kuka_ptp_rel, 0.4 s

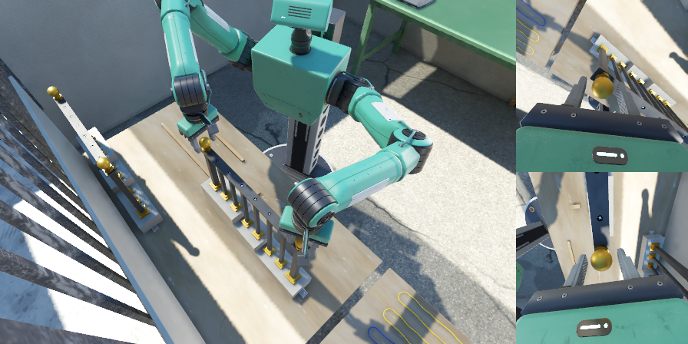R joints 144 11 -129 82 -34 82 147, 576 -43 400, 0 0 -100, 99 -17 0, 52. L joints 119 38 -99 60 -75 109 -145, 693 360 400, 0 0 -100, 20 -98 0, 52. Torso joints 591. Base. Camera 961 432 1121, -44 -32 -84, -55 84 -3

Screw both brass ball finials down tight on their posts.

R: PTP_REL {A1 1.30, A2 -0.57, A3 1.21, A4 -4.37, A5 1.18, A6 4.84, A7 -1.20}
L: PTP_REL {A1 3.45, A2 -2.83, A3 -2.22, A4 -5.34, A5 1.91, A6 2.34, A7 -2.62}
